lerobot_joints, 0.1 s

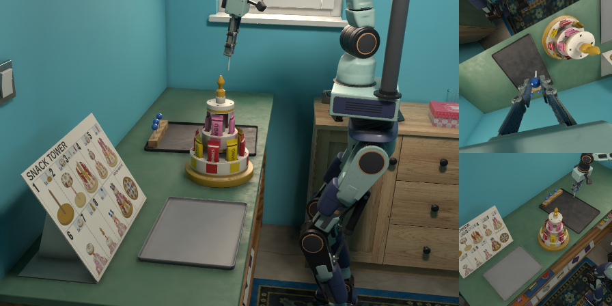R joints -28 6 -1 107 -10 60 32, 445 166 1147, 19 -7 -98, 2 100 -7, 22. Torso joints 397. Base. Camera 4 1904 1518, 22 -90 -39, -97 -25 2
{"j1.pos": -28.2, "j2.pos": 6.2, "j3.pos": -1.0, "j4.pos": 106.8, "j5.pos": -9.8, "j6.pos": 59.6, "j7.pos": 32.4, "grip.pos": 16, "t1.pos": 397.3, "forward.pos": 0.0, "left.pos": 0.0, "turn_left.pos": 0.0}

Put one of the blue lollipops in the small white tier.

{"j1.pos": -33.8, "j2.pos": 8.2, "j3.pos": 2.9, "j4.pos": 104.8, "j5.pos": -11.6, "j6.pos": 61.6, "j7.pos": 41.6, "grip.pos": 13, "t1.pos": 397.3, "forward.pos": 0.0, "left.pos": 0.0, "turn_left.pos": 0.0}
